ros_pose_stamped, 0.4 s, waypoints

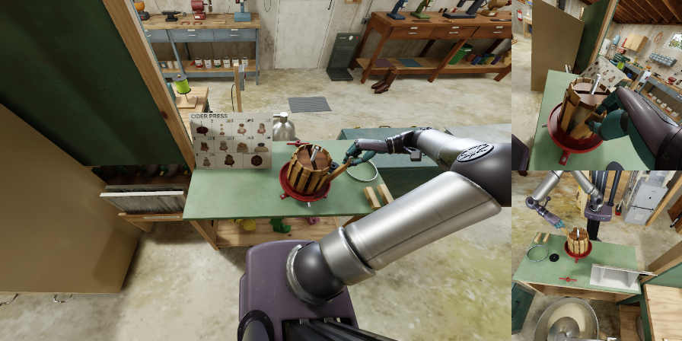R 431 -229 243, -10 44 -89, 52 79 33, 0, tips 16 36 124, 16 55 125, 7 45 63, -10 43 56, -22 41 51. Base. Camera 15 149 773, 59 -2 -81, -3 -100 0
pose: {position: {x: 0.4311, y: -0.2294, z: 0.2427}, orientation: {x: -0.251, y: -0.940, z: -0.205, w: 0.108}}
gripper: {position: 0.0000}
thumb: {thumb_x: 0.0157, thumb_y: 0.0359, thumb_z: 0.1244}
index: {index_x: 0.0161, index_y: 0.0552, index_z: 0.1253}
middle: {middle_x: 0.0066, middle_y: 0.0448, middle_z: 0.0631}
ring: {ring_x: -0.0103, ring_y: 0.0429, ring_z: 0.0556}
little: {little_x: -0.0219, little_y: 0.0415, little_z: 0.0509}
base: {forward: 0.0000, left: 0.0000, turn_left: 0.000}

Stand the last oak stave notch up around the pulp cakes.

pose: {position: {x: 0.4320, y: -0.2237, z: 0.2339}, orientation: {x: -0.248, y: -0.938, z: -0.213, w: 0.114}}
thumb: {thumb_x: 0.0159, thumb_y: 0.0441, thumb_z: 0.1220}
index: {index_x: 0.0171, index_y: 0.0482, index_z: 0.1233}
middle: {middle_x: 0.0066, middle_y: 0.0448, middle_z: 0.0630}
ring: {ring_x: -0.0104, ring_y: 0.0432, ring_z: 0.0553}
little: {little_x: -0.0213, little_y: 0.0411, little_z: 0.0516}
base: {forward: -0.0001, left: 0.0005, turn_left: 0.000}
